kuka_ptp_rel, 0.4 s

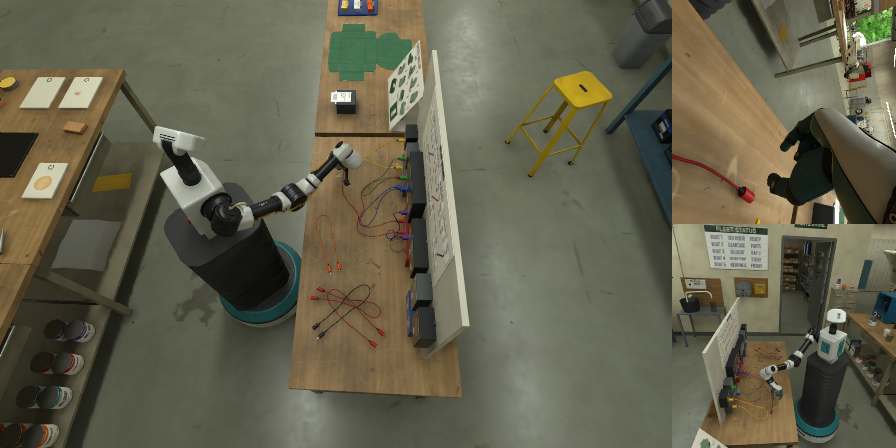R joints 57 -5 54 45 -107 -124, 610 -43 96, 37 33 -87, -68 73 -1, 19, tips 15 23 124, 15 71 125, 6 43 74, -10 40 66, -22 39 60. Torso joints 324. Base. Camera 5 -967 1562, 25 40 -88, 80 -60 -5

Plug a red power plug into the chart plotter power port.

PTP_REL {A1 -1.30, A2 -0.14, A3 3.13, A4 0.11, A5 -1.12, A6 1.10}
GRIP(18.4)
SET_base({forward 47.9, left -2.8, turn_left -0.18})
